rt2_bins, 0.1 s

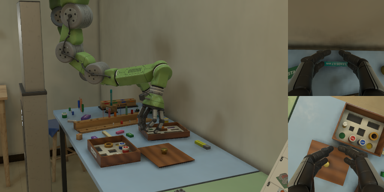R 302 -507 128, -31 -13 -94, -39 92 0, 10, tips 18 -13 147, 18 13 147, -18 29 147, -18 -31 147. L 626 54 25, 51 0 -86, -1 -100 0, 18, tips 18 13 147, 18 -21 147, -18 -39 147, -18 40 147. Base. Camera -248 -1771 572, 38 90 -21, 92 -39 1

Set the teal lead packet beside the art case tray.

0 128 128 128 128 128 128 235 128 128 128 128 128 128 128 128 128 128 128 128 128 128 128 128 128 128 235 128 128 128 128 129 128 128 128 128 128 128 128 128 128 128
